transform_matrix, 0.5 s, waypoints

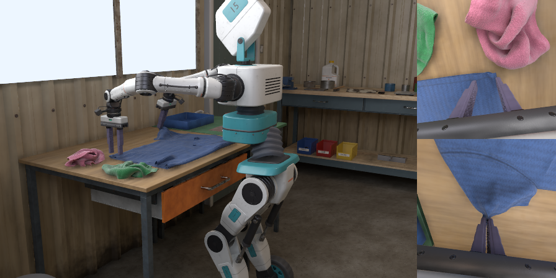R 689 -145 861, 37 -1 -93, 0 100 -1, 4. L 563 347 832, 0 0 -100, 100 0 0, 46. Base. Camera -779 1701 1303, 51 -83 -22, -85 -52 0
right matrix: -0.931 -0.004 0.365 0.689 -0.007 1.000 -0.006 -0.145 -0.365 -0.008 -0.931 0.861; gripper: 0.004
left matrix: -0.002 1.000 -0.004 0.563 1.000 0.002 0.000 0.347 0.000 -0.004 -1.000 0.832; gripper: 0.046
base: 0.000 0.000 0.000

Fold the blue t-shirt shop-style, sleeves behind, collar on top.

right gripper: 0.006
left matrix: -0.002 1.000 -0.002 0.566 1.000 0.002 0.000 0.347 0.000 -0.002 -1.000 0.822
